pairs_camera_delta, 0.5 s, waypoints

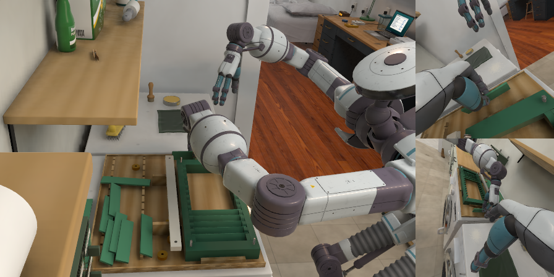R 77 -173 1643, -7 87 48, -47 40 -79, 119, tips 21 -14 152, 34 130 154, 9 130 155. L -47 45 1517, -8 83 55, 12 56 -82, 0, tips 21 -47 153, 29 -68 154, 6 -67 154. Base. Camera 825, 7 -87 -48

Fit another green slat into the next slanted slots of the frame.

R: position x=+1 y=+0 z=+0 thumb thumb_x=+0 thumb_y=+0 thumb_z=+0 index index_x=+0 index_y=+0 index_z=+0 | L: position x=+14 y=-28 z=-72 rotation rx=-5.6 ry=-0.1 rz=-0.6 grip=-1 thumb thumb_x=+3 thumb_y=-23 thumb_z=-9 index index_x=+0 index_y=+15 index_z=-6 middle middle_x=+0 middle_y=+8 middle_z=-4 | base forward=+0 left=+0 turn_left=+0.0
